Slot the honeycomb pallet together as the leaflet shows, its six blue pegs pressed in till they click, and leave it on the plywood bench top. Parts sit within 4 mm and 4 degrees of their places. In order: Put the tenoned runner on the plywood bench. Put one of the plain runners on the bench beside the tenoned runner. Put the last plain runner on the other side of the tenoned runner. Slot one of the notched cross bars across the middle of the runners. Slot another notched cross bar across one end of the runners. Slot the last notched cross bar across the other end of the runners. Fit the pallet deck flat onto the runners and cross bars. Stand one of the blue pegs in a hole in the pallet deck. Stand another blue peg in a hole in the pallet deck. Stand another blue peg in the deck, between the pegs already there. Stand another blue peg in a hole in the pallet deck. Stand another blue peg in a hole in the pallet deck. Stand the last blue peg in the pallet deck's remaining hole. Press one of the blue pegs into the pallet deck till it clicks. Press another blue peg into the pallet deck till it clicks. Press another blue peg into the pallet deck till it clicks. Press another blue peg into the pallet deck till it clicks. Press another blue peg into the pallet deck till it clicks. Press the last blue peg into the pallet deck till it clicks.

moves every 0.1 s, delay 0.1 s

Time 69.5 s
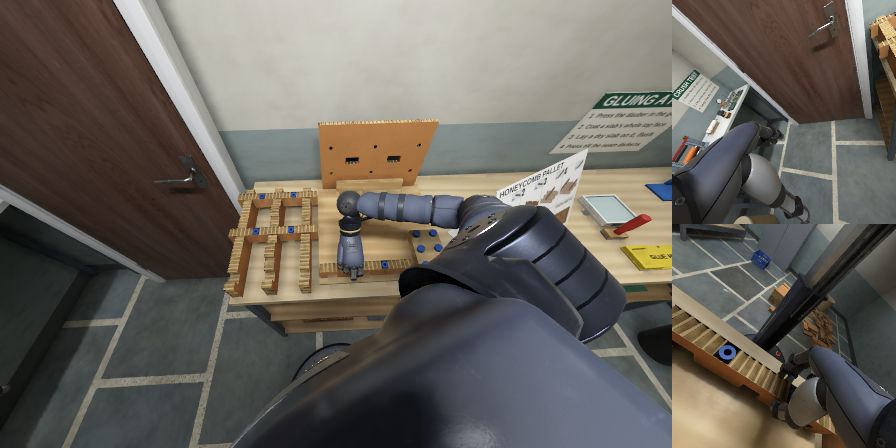C555 R516667325500600500505500400028t515524624i524568625m506568625r490540566l479539559e581598326 L367616235500600500561500421096t515512623i521394624m504394625r487393622l472396602e397532145 E462555

Rt502520494i499490497m500491496
R500495500r500500497l501501497
R500486500i499489497r500500497
R499477500t501518495r500500497l501501498
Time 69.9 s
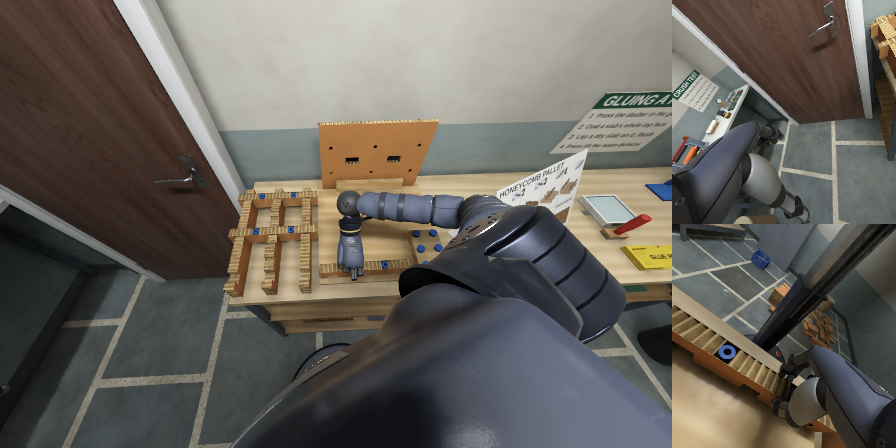C555 R516666325500600500505500400024t515527624i524567625m507567624r490540563l479540556e581597326 L367616235500600500561500421096t515512623i521394624m504394625r487393622l472396602e397532145 E462555

R498469499r500500497l500500498
R493463496m499492498r500500497l500500498
R486459493
R475467490t502518495r500501498l500501498
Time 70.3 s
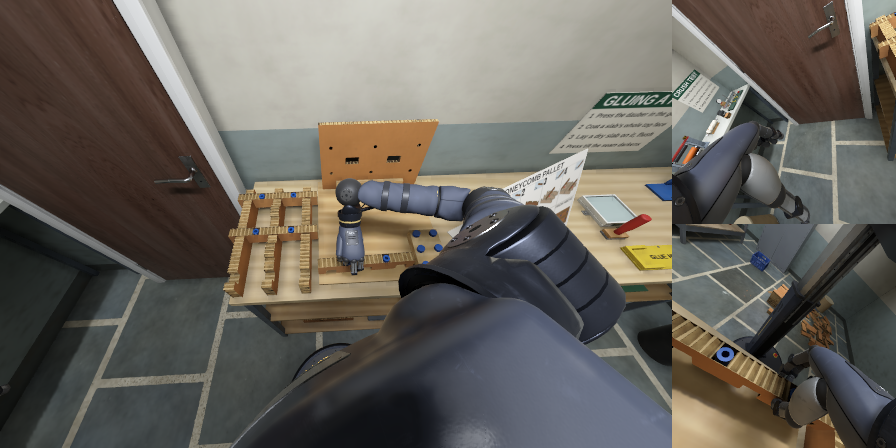C555 R513651324500600500505500400024t515527624i524566625m507567625r490540559l479540553e582594329 L367616235500600500561500421096t515512623i521394624m504394625r487393622l472396602e397532145 E462555

R462482489
R453494490499500499500
R449498492t503518495r500501499l500501499e450513511
R448499494500500499500e450505513
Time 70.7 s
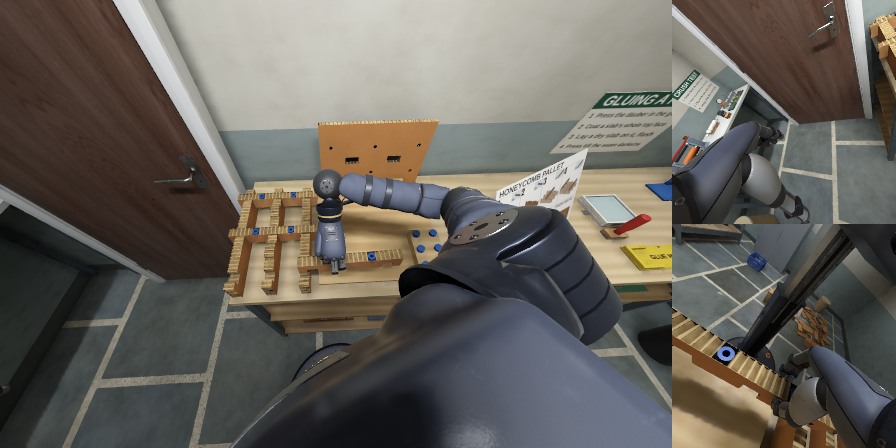C555 R496644320501600499505499400024t515527624i524566625m506567625r490541558l479541552e564600333 L367616235500600500561500421096t515512623i521394624m504394625r487393622l472396602e397532145 E462555

R449499496e449505508
R450499496r499501499
R450499495
R450499496501500500500
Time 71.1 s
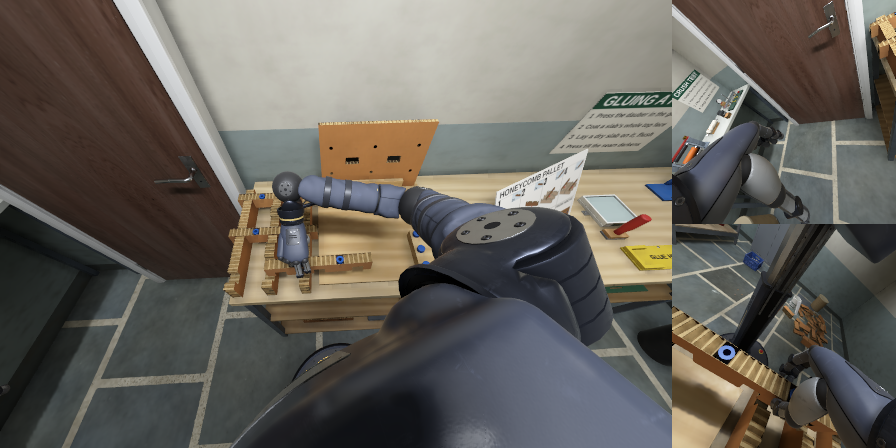C555 R473644318502600500506499400024t515527624i524566625m506567625r490542556l478542551e541603335 L367616235500600500561500421096t515512623i521394624m504394625r487393622l472396602e397532145 E462555

R450499497
R451500497500500500500
R455501497
R462502497e462490494
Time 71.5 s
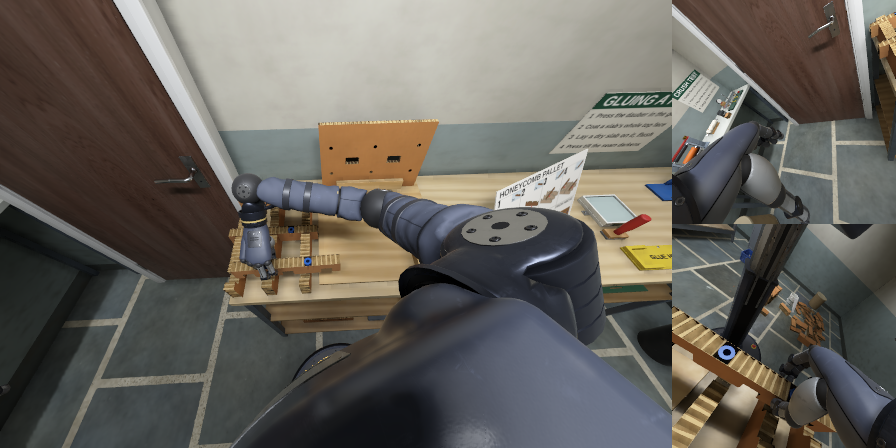C555 R452644316503600500506500400024t515527624i524566625m506567625r490542556l478542551e519601332 L367616235500600500561500421096t515512623i521394624m504394625r487393622l472396602e397532145 E462555

R470504497e471487498
R481505498e481489500
R491506500
R497505500
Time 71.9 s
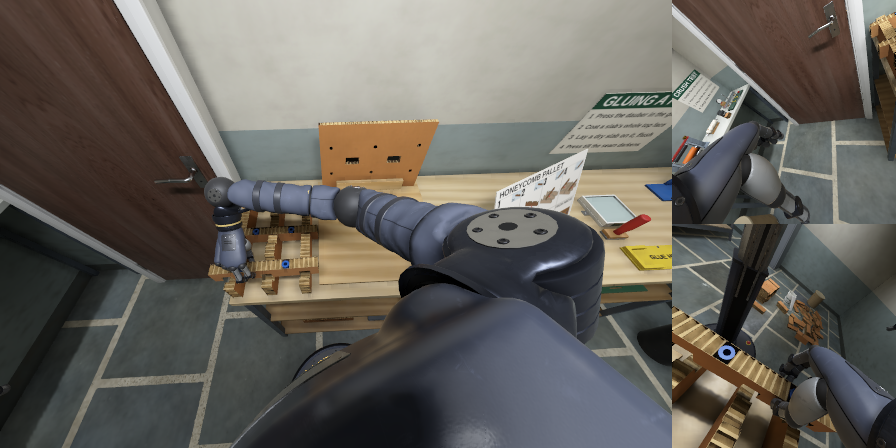C555 R440646315503600500506500400024t515527624i524566625m506567625r490542556l478542551e510597331 L367616235500600500561500421096t515512623i521394624m504394625r487393622l472396602e397532145 E462555

R500503500
hold
hold
hold
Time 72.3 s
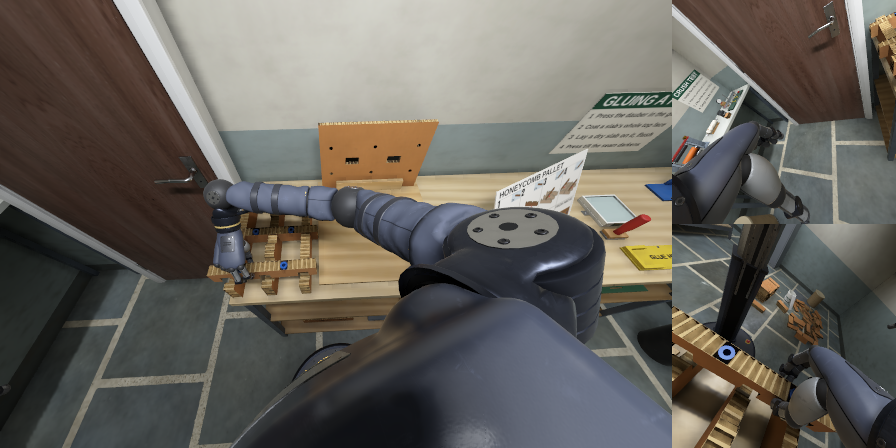C555 R439647315503600500506500400024t515527624i524566625m506567625r490542556l478542551e510597331 L367616235500600500561500421096t515512623i521394624m504394625r487393622l472396602e397532145 E462555

R500508501
R500517501500502501500
R501519500
R501517501
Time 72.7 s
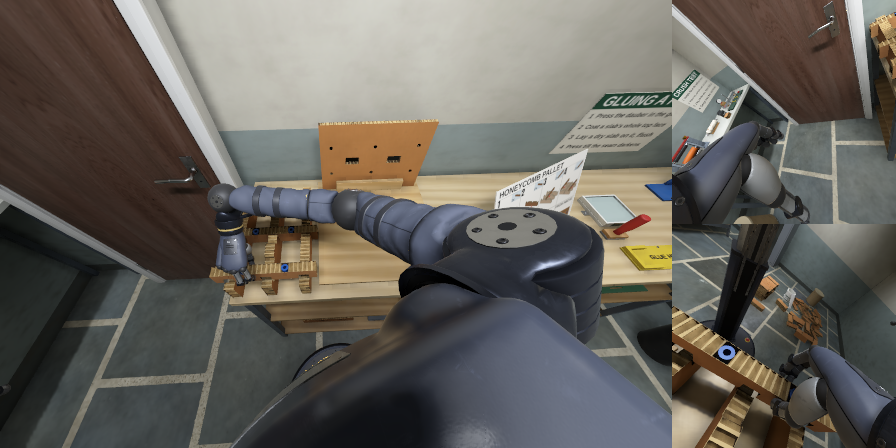C555 R440653316502600500504500400024t515527624i524566625m506567625r490542556l478542551e510599329 L367616235500600500561500421096t515512623i521394624m504394625r487393622l472396602e397532145 E462555

R500514500
R500512499
R500512499
R500512500
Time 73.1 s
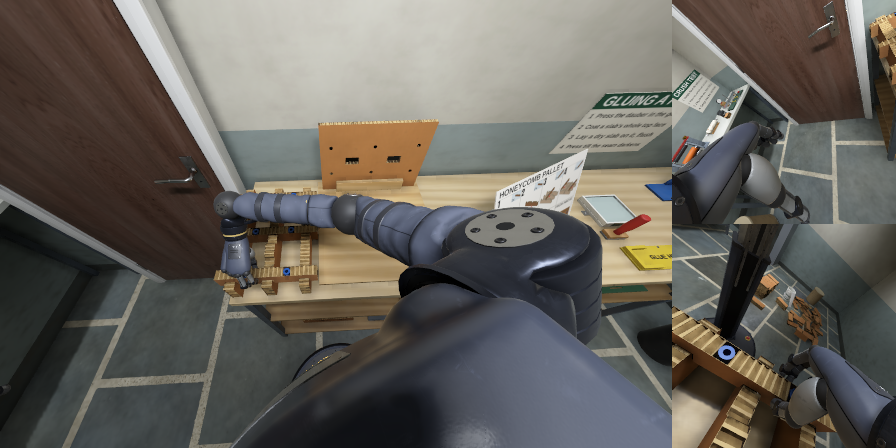C555 R439659316502600500504500400024t515527624i524566625m506567625r490542556l478542551e510600328 L367616235500600500561500421096t515512623i521394624m504394625r487393622l472396602e397532145 E462555

R500511500
R500509500
hold
hold
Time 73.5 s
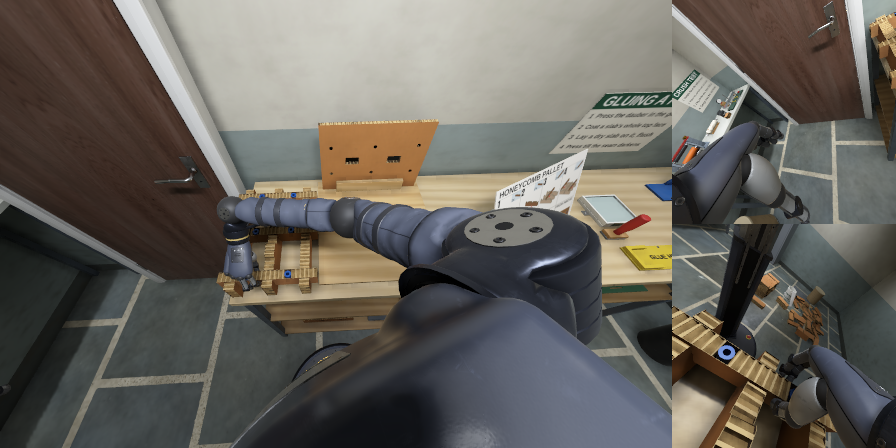C555 R439662316502600500504500400024t515527624i524566625m506567625r490542556l478542551e509601327 L367616235500600500561500421096t515512623i521394624m504394625r487393622l472396602e397532145 E462555

Rt501514496i498492498m500494498
Rt500505499i499497499m500498499
Rt500499500i500501500m500501500
Rt500498500i501502500m500502500
R501501501t500497500i501503500m500503500
Rt500496500i500504500m500504500
Rt500495500i500505500m500505500r500500503l500498504
